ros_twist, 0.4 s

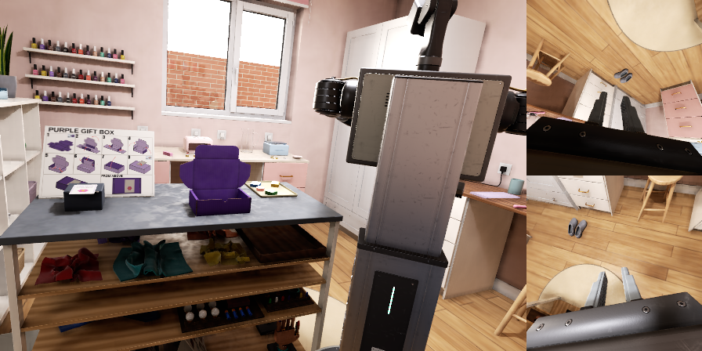R 472 -229 892, 54 -19 -82, -33 -94 1, 26. L 486 -16 892, 56 -15 -81, 25 97 -1, 26. Base. Camera -996 120 1238, 93 30 -23, 33 -94 9

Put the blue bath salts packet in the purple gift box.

right_twist: {linear: {x: 0.000, y: 0.000, z: 0.000}, angular: {x: 0.00, y: 0.00, z: 0.00}}
right_gripper: {position: 0.026}
left_twist: {linear: {x: 0.009, y: 0.233, z: 0.017}, angular: {x: -0.18, y: 0.27, z: 1.12}}
left_gripper: {position: 0.026}
cmd_vel: {linear: {x: 0.000, y: 0.000}, angular: {z: 0.000}}
